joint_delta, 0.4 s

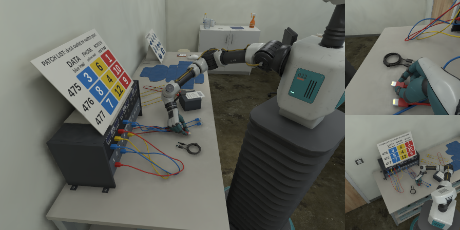R joints -19 73 93 129 -63 -41, 289 -377 17, -36 54 -76, 83 55 0, 1, tips 17 36 124, 17 59 125, 7 45 63, -10 41 57, -22 41 52. Torso joints 376. Base. Camera 810 200 683, -49 -65 -58, -80 60 0

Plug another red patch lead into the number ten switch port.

R472630567621587530499t500508498i500490497m500500500r499502498l500500500 B500500500
